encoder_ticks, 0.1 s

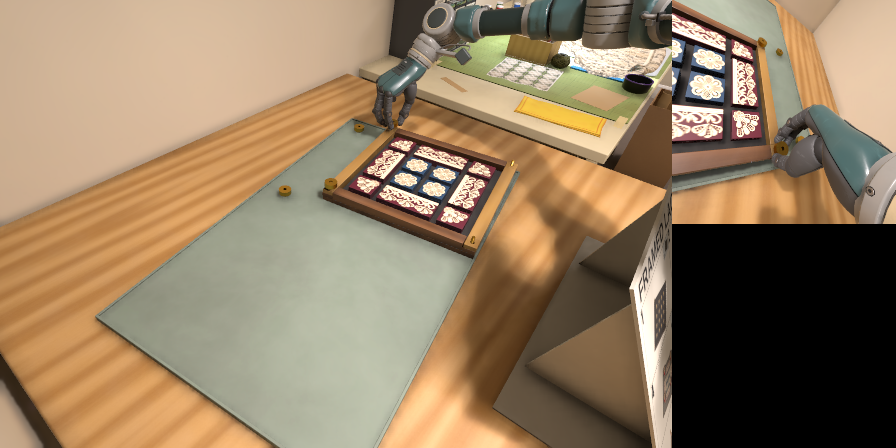R joints 62 63 -74 46 126 -62 -79, 567 -494 53, 1 0 -100, 70 71 1, 15, tips 15 28 125, 24 57 126, 6 60 125, -10 43 56, -22 42 50. Torso joints 662. Base. Camera 407 396 522, 23 -71 -66, -94 -34 3
2753,2764,1203,2571,3479,1348,1150,15,15,28,125,24,57,126,6,60,125,-10,43,56,-22,42,50,662,0,0,2048

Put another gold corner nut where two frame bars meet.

2731,2815,1196,2671,3459,1463,1291,1,16,46,119,22,48,122,6,52,122,-10,42,56,-21,42,50,662,0,0,2048
